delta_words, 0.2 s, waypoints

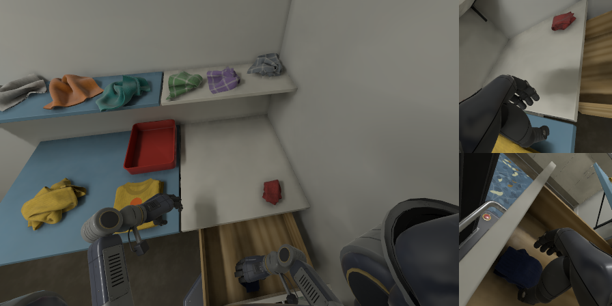R 86 846 40, 0 100 0, -98 0 -18, 79, tips 15 0 124, 21 93 125, 4 94 125, -12 94 122, -28 95 107. L -212 638 209, 6 100 7, -67 9 -74, 47, tips 15 -16 124, 21 -78 125, 4 -78 125, -12 -77 122, -28 -82 110. Base. Head -10 52. Camera 1490, 0 79 61, 100 0 0

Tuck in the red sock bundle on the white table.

R up 10 near 1t500500500i500500500m500500500r500500500l500500500 L right 26 away 11 cw 3 tipleft 1 open 45t500525500i500476500m500476500r500477500l500480494 B500500500
